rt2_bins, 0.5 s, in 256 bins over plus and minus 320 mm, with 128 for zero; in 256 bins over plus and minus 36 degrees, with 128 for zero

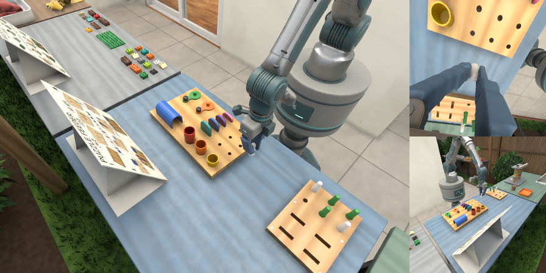R 526 60 121, -5 3 -100, -100 -2 5, 15. Base. Camera 948 294 729, -42 -47 -78, -76 65 1

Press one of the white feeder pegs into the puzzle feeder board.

0 134 90 125 128 127 128 232 128 128 128
